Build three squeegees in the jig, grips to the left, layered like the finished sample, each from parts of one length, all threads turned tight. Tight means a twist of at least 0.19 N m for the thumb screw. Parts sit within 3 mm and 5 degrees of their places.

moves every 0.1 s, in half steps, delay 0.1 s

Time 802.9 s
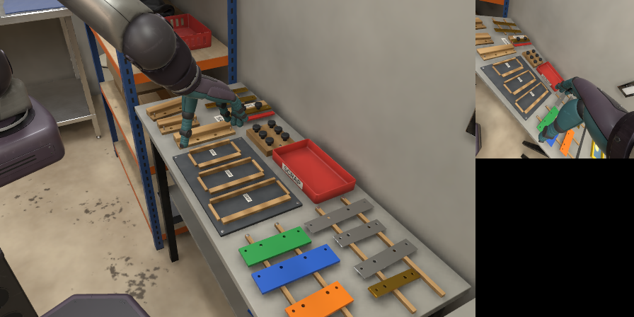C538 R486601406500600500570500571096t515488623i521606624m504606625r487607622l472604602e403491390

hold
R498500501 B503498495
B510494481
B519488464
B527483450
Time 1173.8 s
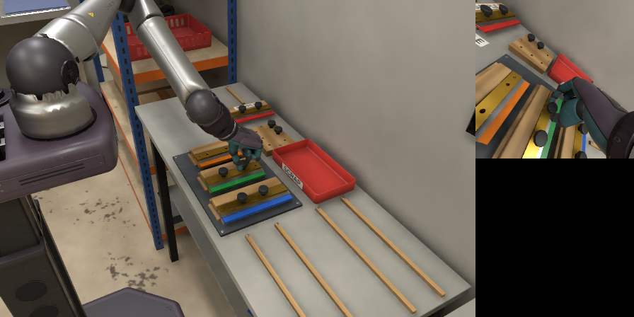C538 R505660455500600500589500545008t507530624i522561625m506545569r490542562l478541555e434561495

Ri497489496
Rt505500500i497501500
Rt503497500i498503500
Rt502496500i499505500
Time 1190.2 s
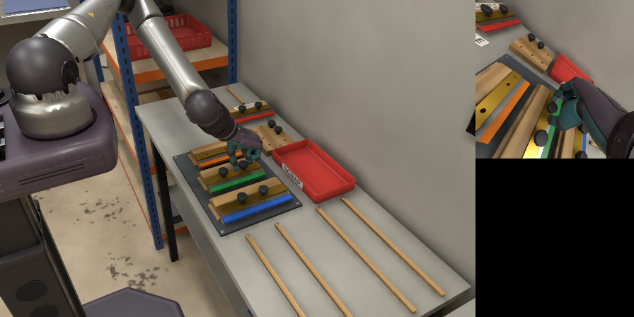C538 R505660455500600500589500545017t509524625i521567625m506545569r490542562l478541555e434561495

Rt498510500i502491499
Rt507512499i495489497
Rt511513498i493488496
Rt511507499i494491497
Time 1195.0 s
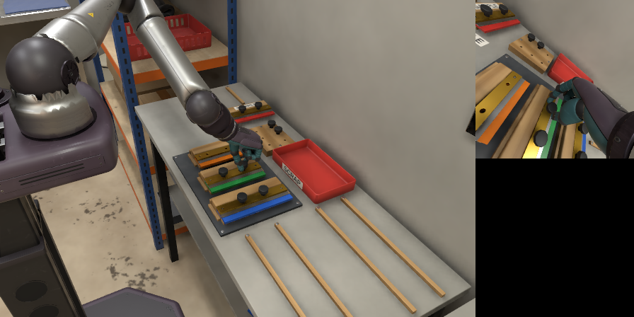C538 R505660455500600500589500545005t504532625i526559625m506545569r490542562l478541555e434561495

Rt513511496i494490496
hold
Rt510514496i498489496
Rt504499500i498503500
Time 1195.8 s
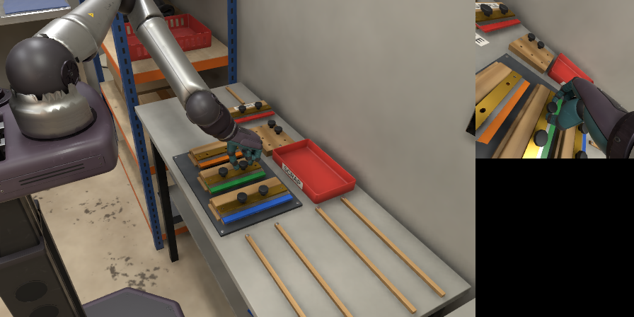C538 R505660455500600500589500545016t515525625i515567625m506545569r490542562l478541555e434561495

Rt484507500i515493500
Rt488509499i512491499
Rt496510499i504491499
Rt505511499i496490498
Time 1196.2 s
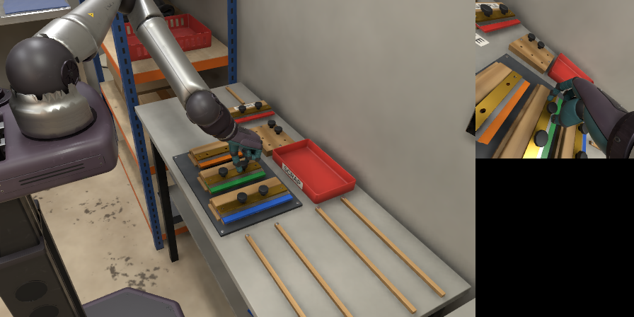C538 R505660455500600500589500545009t500529625i530562625m506545569r490542562l478541555e434561495

Rt510512499i493488497
Rt511507500i494491497
Ri495492497
Rt511506499i494493497
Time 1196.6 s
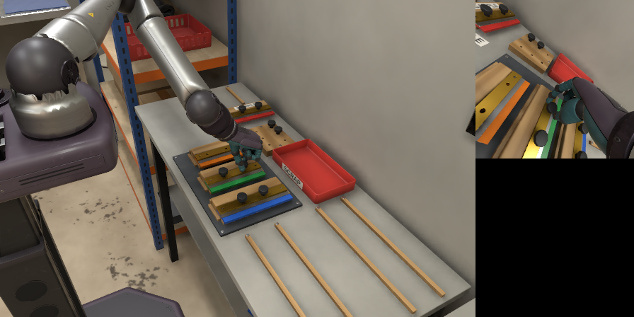C538 R505660455500600500589500545001t501535624i529556625m506545569r490542562l478541555e434561495

Rt512507498i493493496
Rt513508498i493492496
Rt513509497i493492496
Rt513511497i494490496
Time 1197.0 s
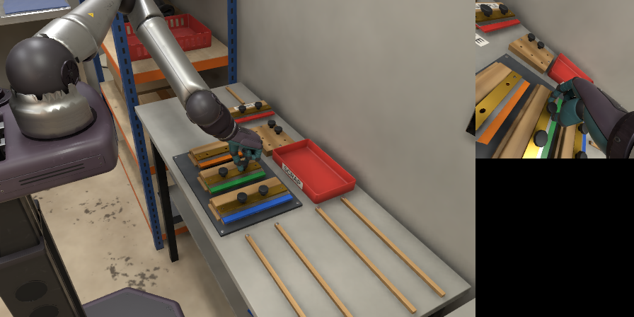C538 R505660455500600500589500545007t505531624i524560625m506545569r490542562l478541555e434561495

Rt512512496i495490496
Rt510513496
Rt505500499i498501500
Rt503497500i499504500
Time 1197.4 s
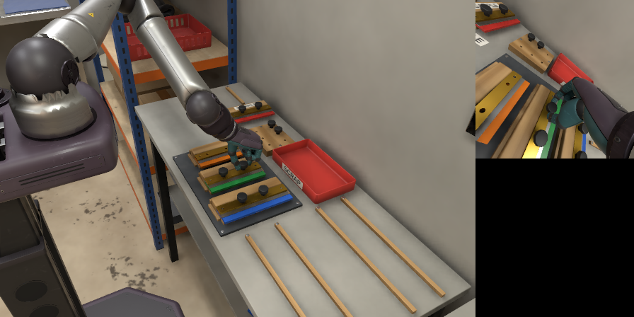C538 R505660455500600500589500545011t513528625i516563625m506545569r490542562l478541555e434561495

Rt501496500i499505500
Rt497497500i502504500
Rt490500500i509500500
Rt485505500i514495500
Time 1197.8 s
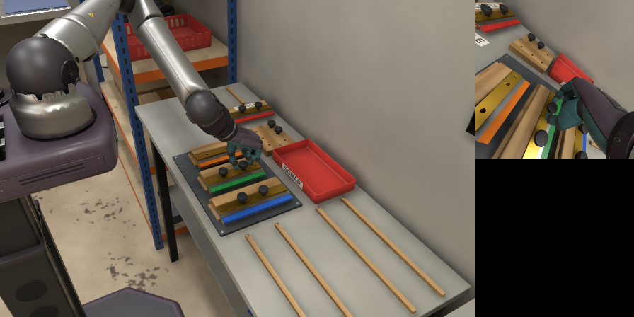C538 R505660455500600500589500545017t515524624i516567625m506545569r490542562l478541555e434561495

Rt485509500i514492500
Rt492509499i507492499
Rt502511499i499490498
Rt509512499i493488497
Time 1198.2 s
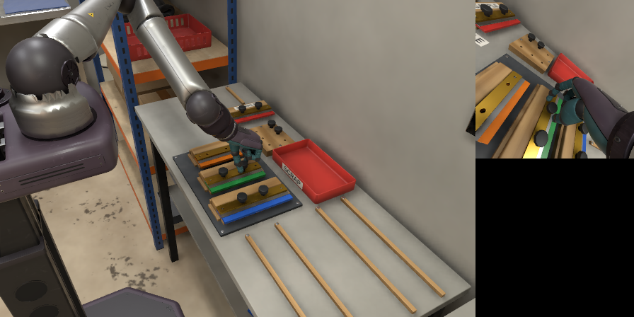C538 R505660455500600500589500545007t498531625i531561625m506545569r490542562l478541555e434561495

Rt510511499i493488497
Rt511507500i495492498
Rt512506499i495493497
Ri494493496
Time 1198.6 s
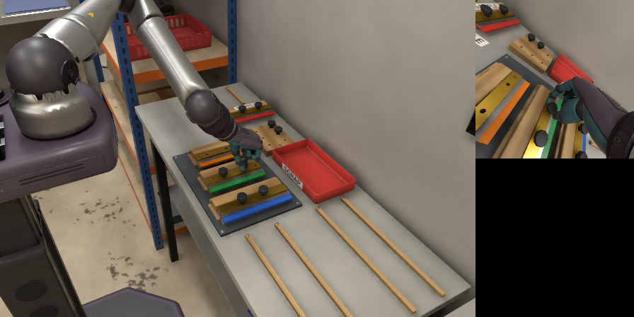C538 R505660455500600500589500545001t501535624i528557625m506545569r490542562l478541555e434561495

Rt512507498i493492496
Rt512509497i493492496
Rt513510497i494491496
Rt512512496i495490496
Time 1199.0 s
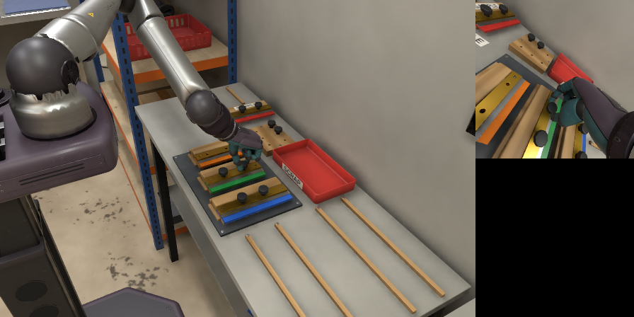C538 R505660455500600500589500545008t506530625i523561625m506545569r490542562l478541555e434561495

Rt511513496
hold
Rt504498500i498503500
Rt502496500i498506500
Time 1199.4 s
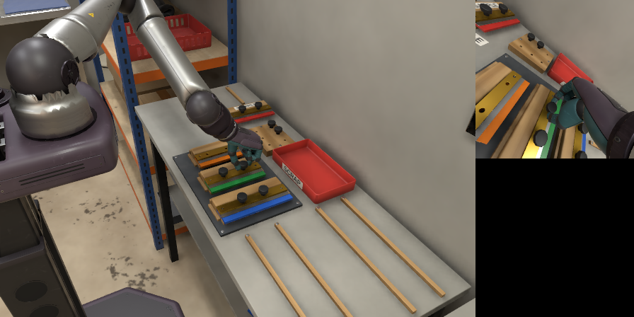C538 R505660455500600500589500545011t513528625i516562625m506545569r490542562l478541555e434561495

Rt500496500i500505500
Rt493498500i506502500
Rt487503500i513497500
Rt485507500i515493500
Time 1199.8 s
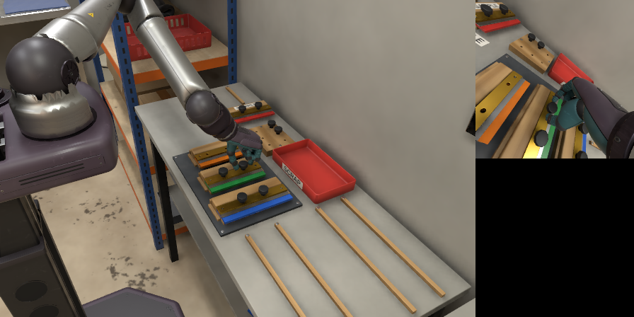C538 R505660455500600500589500545017t513524625i517568625m506545569r490542562l478541555e434561495

Rt489509500i510492500
Rt498510500i502491499
Rt507512499i495489497
Rt511513498i493488496
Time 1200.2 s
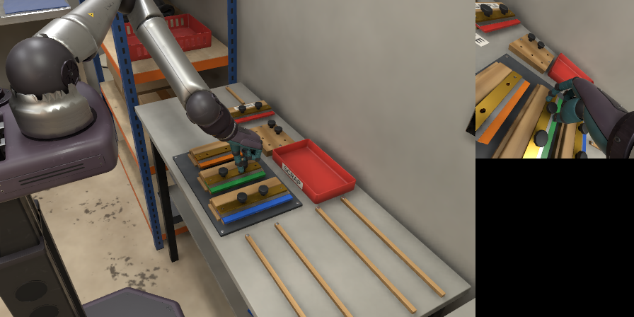C538 R505660455500600500589500545005t498532625i531559625m506545569r490542562l478541555e434561495

Rt511507499i494492497
Rt511506499
Rt511506499i494492497
Rt512508498i494492496
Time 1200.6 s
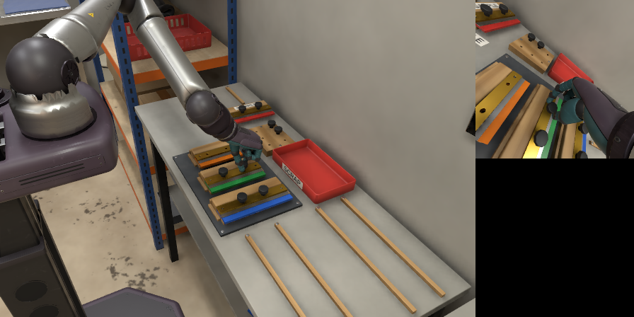C538 R505660455500600500589500545003t502534624i528557625m506545569r490542562l478541555e434561495

Rt513509497i494492496
R498500497t513510497i494492496
Rt513511496i494491496
Rt512512496i495490496
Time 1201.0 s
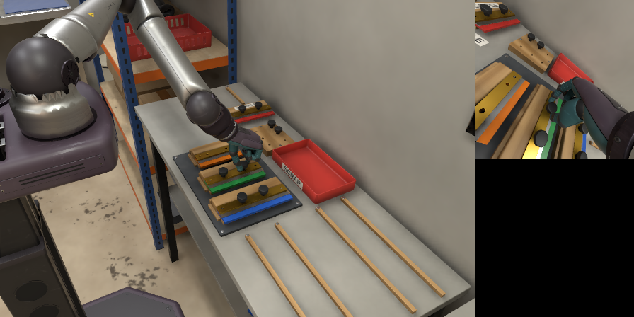C538 R505660455500600500589500545008t507530624i523561625m506545569r490542562l478541555e434561495

hold
Rt504499500i497502500
Rt502496500i498505500
Rt501496500i499505500
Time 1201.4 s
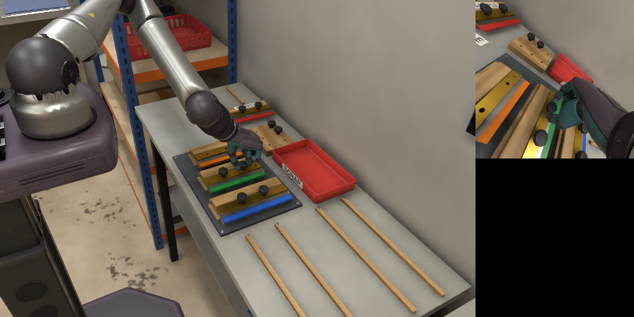C538 R505661455500600500589500545012t514528624i516563625m506545569r490542562l478541555e434561495

Rt496497500i504503500
Rt489501500i510499500
Rt485506500i515494500
Rt486509500i513492500
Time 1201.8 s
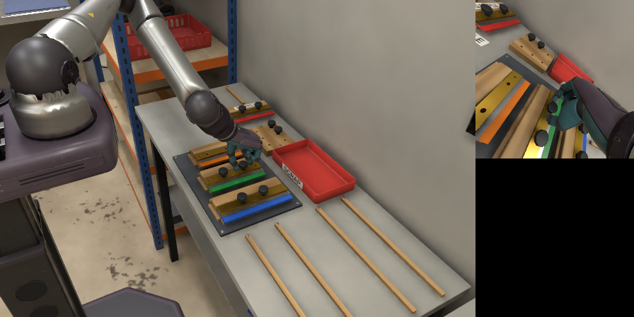C538 R504661455500600500589500545018t511524624i519568625m506545569r490542562l478541555e434561495

Rt494510500i506491500
Rt504511499i498490498
Rt511513498i493488496
Rt512507499i493491497
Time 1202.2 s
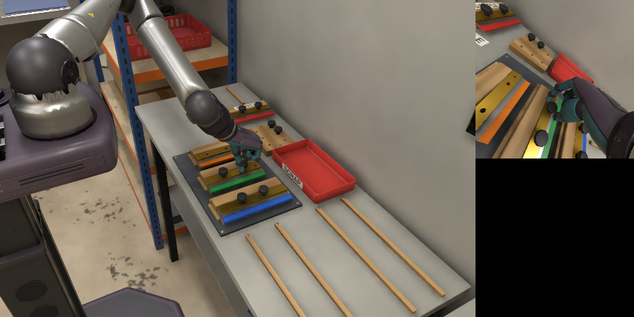C538 R505661455500600500589500545002t499534625i531557625m506545569r490542562l478541555e434561495

hold
Rt511506499i494492497
Rt511507498i494492496
Rt512508498i494492496
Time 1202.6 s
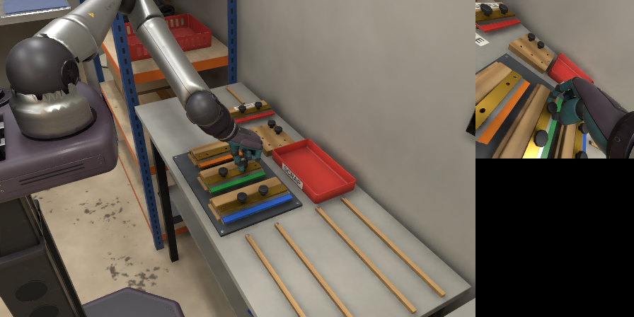C538 R505660455500600500589500545004t503533624i527558625m506545569r490542562l478541555e434561495

Rt513509497i494491496
Rt512511497i494490496
Rt512512496i495490496
Ri496489496
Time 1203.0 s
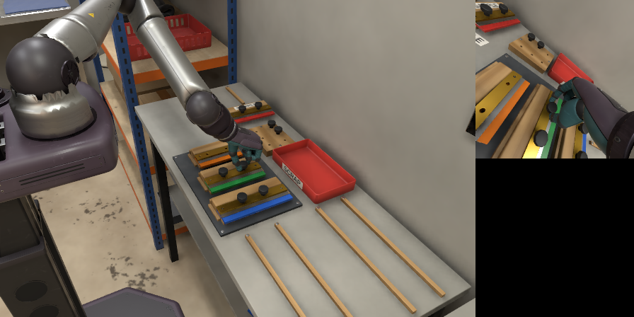C538 R505661455500600500589500545009t509529625i521562625m506545569r490542562l478541555e434561495

Rt505500500i497501500
Rt503497500i498503500
Rt502496500i499505500
Rt499497499i502504499
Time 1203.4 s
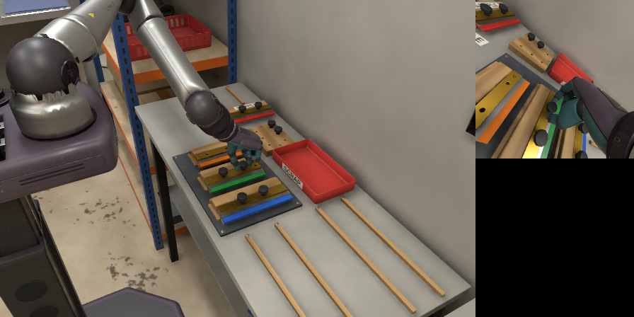C538 R505661455500600500589500545013t514526625i516564625m506545569r490542562l478541555e434561495

Rt492500500i508501500
Rt485504500i513496500
Rt484508500i514492500
Rt491509500i509492500
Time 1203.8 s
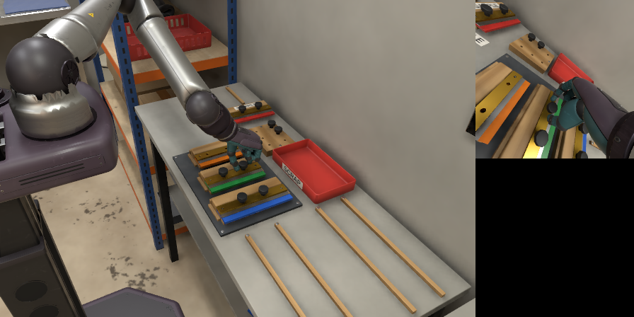C538 R505661455500600500589500545016t508525625i523567625m506545569r490542562l478541555e434561495

Rt501510500i501491499
Rt508512499i494488497
Rt510512498i492488496
Rt511507499i494492497
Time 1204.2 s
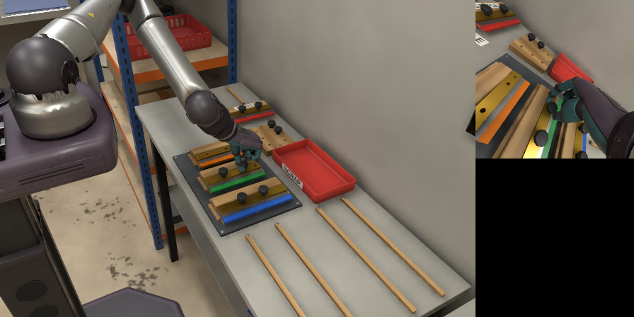C538 R505661455500600500589500545001t501535625i530557624m506545569r490542562l478541555e434561495

hold
Rt512506499i495492497
Rt512508498i494492496
Rt513508497i493492496
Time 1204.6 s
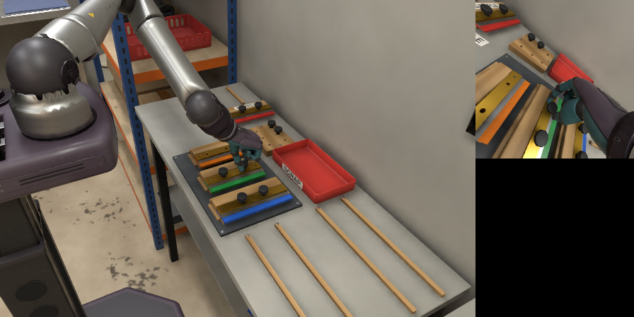C538 R505661455500600500589500545003t503533625i528558625m506545569r490542562l478541555e434561495

Rt513510497i493492496
Rt513511496i494490496
Ri495489496
Rt509513496
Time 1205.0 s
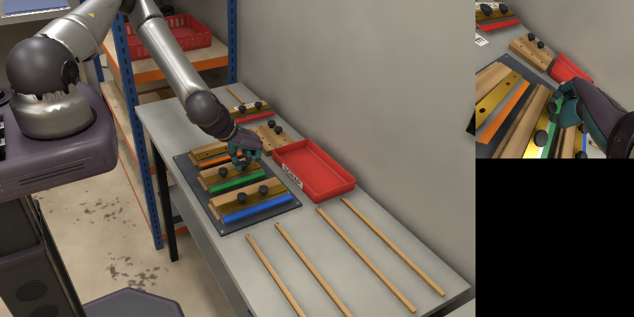C538 R505661455500600500589500545010t510529625i520562625m506545569r490542562l478541555e434561495

Rt503499500i497502500
Rt502496500i499505500
Rt500496500i500505500
Rt495498500i505503500
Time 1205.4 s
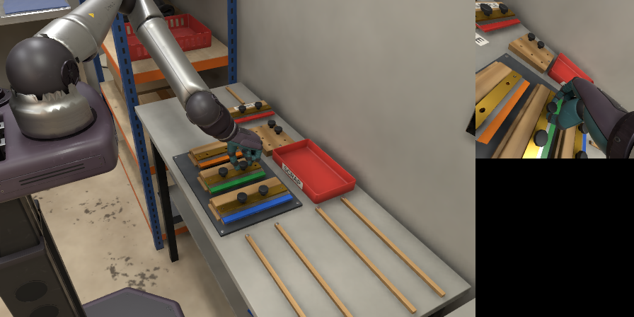C538 R505661455500600500589500545014t514526625i515565625m506545569r490542562l478541555e434561495

Rt488502500i512499500
Rt484507500i515494500
Rt488509500i512492500
Rt497510499i504491499
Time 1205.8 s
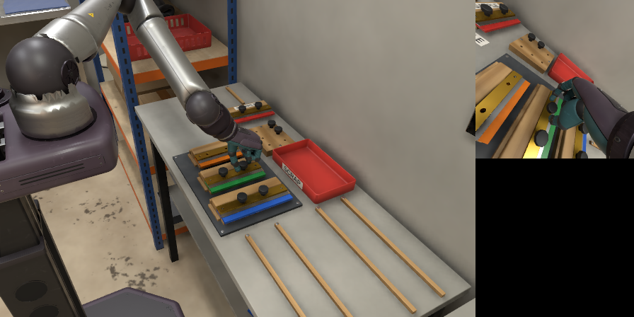C538 R505661455500600500589500545014t504526625i526566625m506545569r490542562l478541555e434561495

Rt506511499i496489498
Rt510512498i492487496
Rt511507500i494491497
hold
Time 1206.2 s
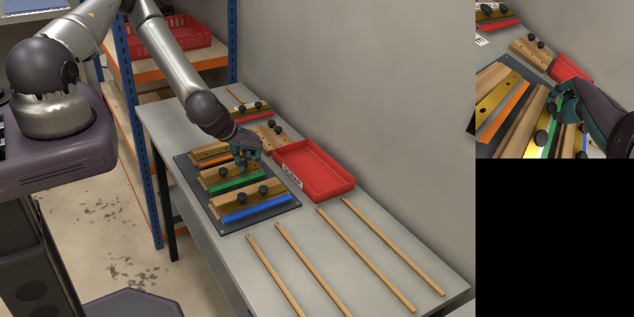C538 R505661455500600500589500545001t501535624i529557625m506545569r490542562l478541555e434561495

Rt511506499i494492496
Rt512507498
Rt513508497i493492496
Rt513509497i493491496
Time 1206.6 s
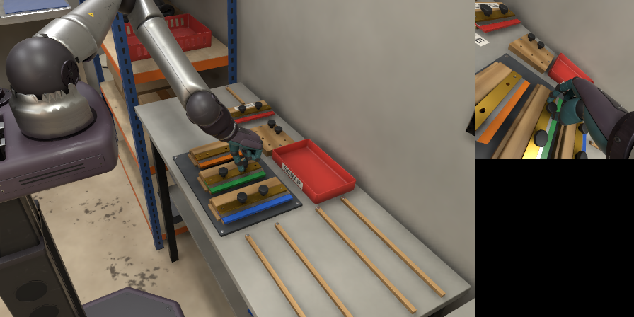C538 R505660455500600500589500545005t503533624i526559625m506545569r490542562l478541555e434561495

Rt513510497i493490496
Rt512512497i495489496
Rt510513496
Rt504500500i498501500
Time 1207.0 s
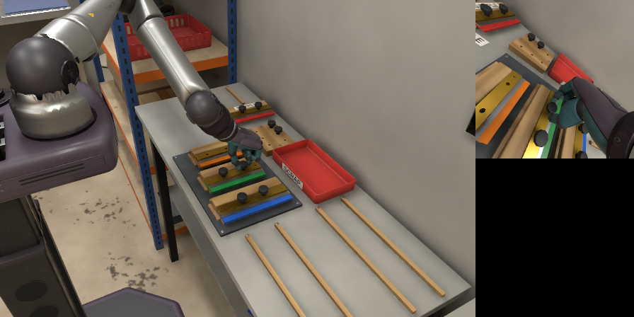C538 R505661455500600500589500545011t512528625i517562625m506545569r490542562l478541555e434561495

Rt502497500i498504500
Rt501496500i498505500
Rt498497499i503504499
Rt490500499i509500499
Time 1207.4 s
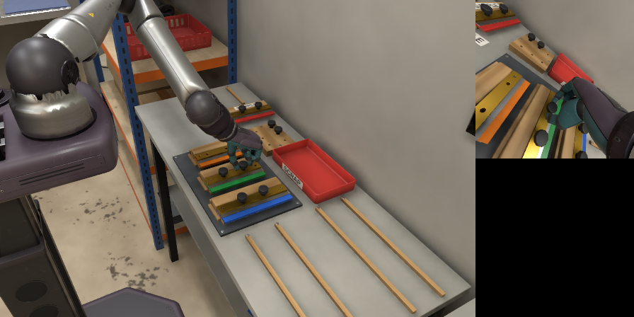C538 R505661455500600500589500545015t515525625i515566625m506545569r490542562l478541555e434561495

Rt485505500i514495500
Rt485508500i514492500
Rt493509500i508492500
Rt502511499i499490498
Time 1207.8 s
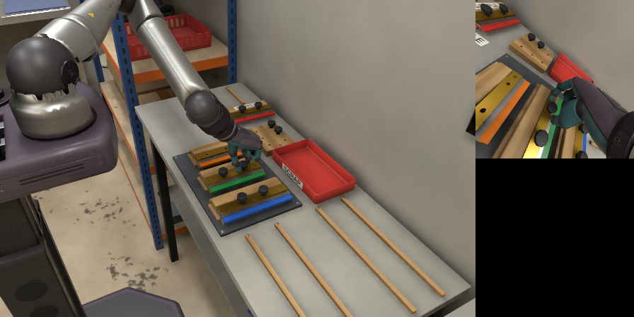C538 R505661455500600500589500545012t501528625i529563625m506545569r490542562l478541555e434561495

Rt509512499i493488497
Rt510512499i492488497
Rt510507500i494492498
Rt511506499
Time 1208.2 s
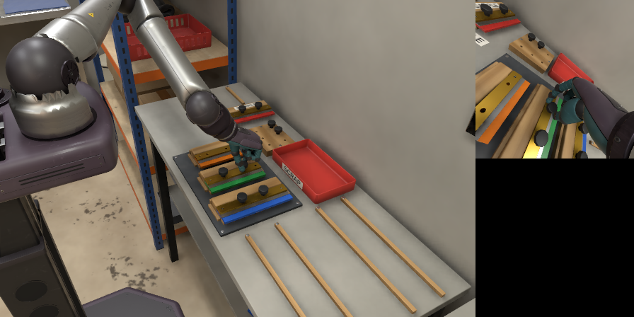C538 R505660455500600500589500545001t501535624i529556625m506545569r490542562l478541555e434561495

Rt512507498i495493496
Rt513508498i494492496
Rt512509497i493492495
Rt512510497i493491496
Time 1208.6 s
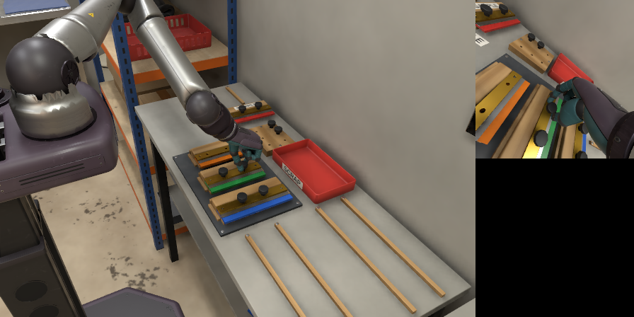C538 R505660455500600500589500545006t505532624i526559625m506545569r490542562l478541555e434561495

Rt512512496i494490496
Rt511513496
hold
Rt503498500i498503500
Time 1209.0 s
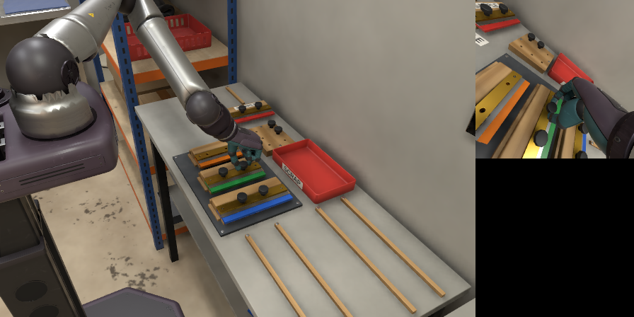C538 R505661455500600500589500545011t513528625i517563625m506545569r490542562l478541555e434561495

Rt502496500i499505500
Rt499496500i500505500
Rt493498500i506502500
Rt486503500i512498500
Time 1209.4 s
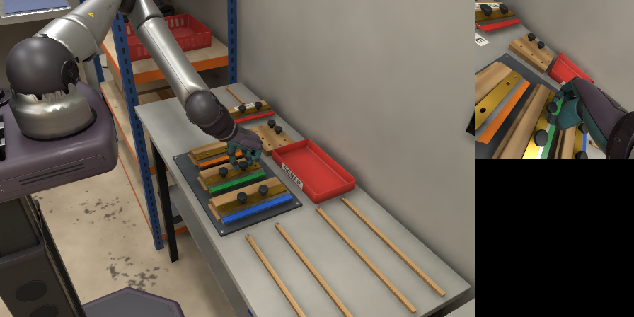C538 R505661455500600500589500545016t515525625i515567625m506545569r490542562l478541555e434561495

Rt484507500i515493500
Rt490509500i511492500
Rt499510499i503491499
Rt507512499i495489497
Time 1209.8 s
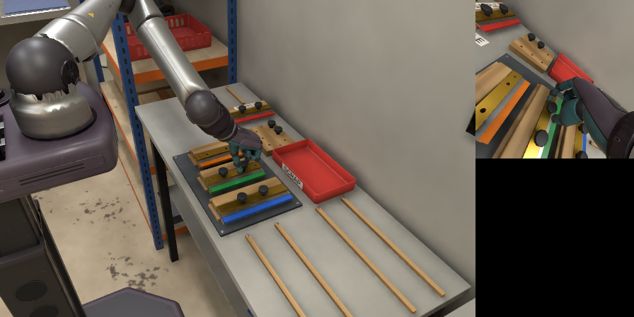C538 R505661455500600500589500545009t499529625i531562625m506545569r490542562l478541555e434561495

Rt510512498i492487496
Rt511507499i494491497
Ri495492497
Rt511506499i494492497
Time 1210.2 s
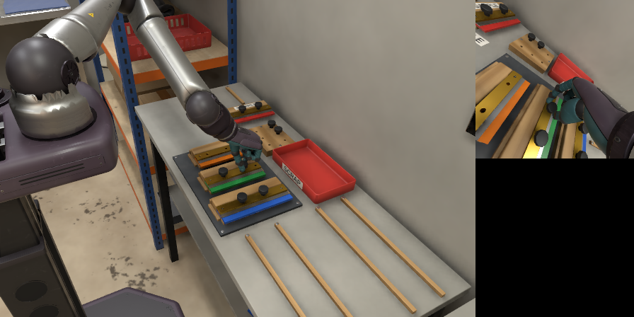C538 R505661455500600500589500545001t501535624i528557625m506545569r490542562l478541555e434561495

Rt512507498i494492496
Rt512508498i493492496
Rt513510497i493491496
Rt513511497i494490496
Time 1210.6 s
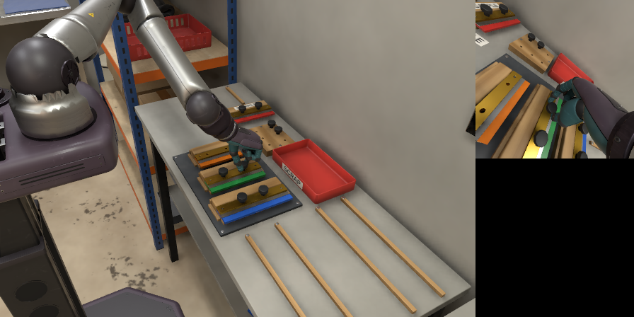C538 R505661455500600500589500545007t505531624i524560625m506545569r490542562l478541555e434561495

Rt512512496i496489496
hold
R499500498t504499500i498502500
Rt502496500i498505500
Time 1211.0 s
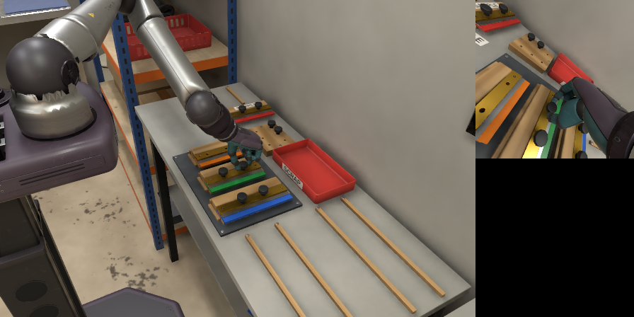C538 R505661455500600500589500545011t514528625i516563625m506545569r490542562l478541555e434561495

Ri499505500
Rt496498500i503503500
Rt489501500i511499500
Rt484506500i515494500
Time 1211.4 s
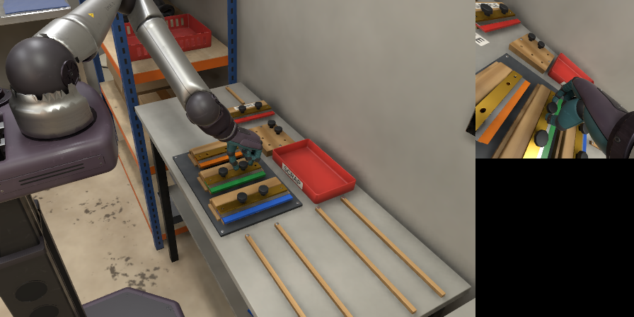C538 R505661455500600500589500545017t515524625i516567625m506545569r490542562l478541555e434561495

Rt486508499i513492499
Rt494509499i505492499
Rt504511499i498490498
Rt510512499i493488497
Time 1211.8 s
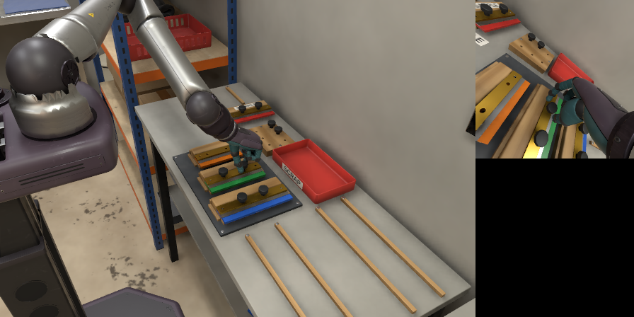C538 R505661455500600500589500545006t498531624i531560624m506545569r490542562l478541555e434561495

Rt512508500
hold
Rt511506499i494492497
Rt511507498i493492496
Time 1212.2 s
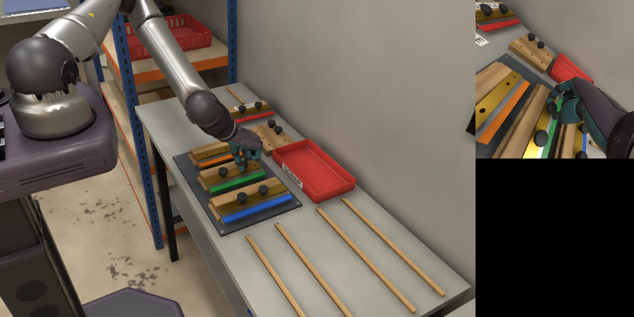C538 R505661455500600500589500545002t502534625i529557625m506545569r490542562l478541555e434561495

Rt512508498i493492496
Rt512509497i493492496
Rt513511497i494491496
Rt512512496i494490496
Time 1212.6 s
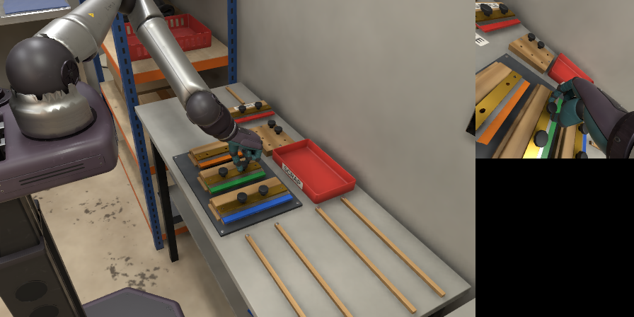C538 R505661455500600500589500545008t506530625i523560625m506545569r490542562l478541555e434561495

Rt511513496
Rt505500500i497501500
Rt503498499i499504500
Rt501496500i499505500
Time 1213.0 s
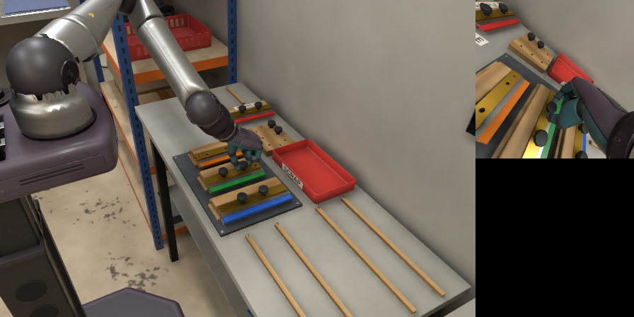C538 R505661455500600500589500545012t514527625i515563625m506545569r490542562l478541555e434561495

Rt499497500i502504500
Rt492499500i508501500
Rt486504500i514496500
Rt484508500i514492500
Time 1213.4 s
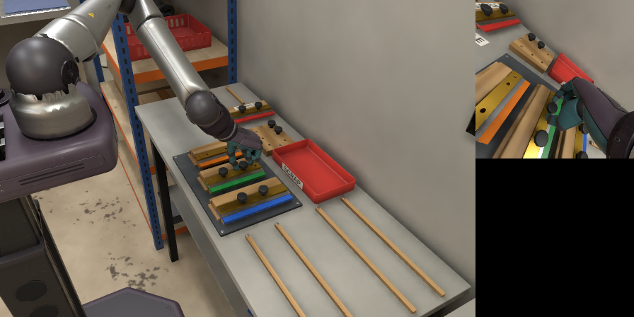C538 R505661455500600500589500545018t513524625i518568625m506545569r490542562l478541555e434561495

Rt491509500i509492500
Rt500511499i500491498
Rt508512499i494489497
Rt510512498i492488496
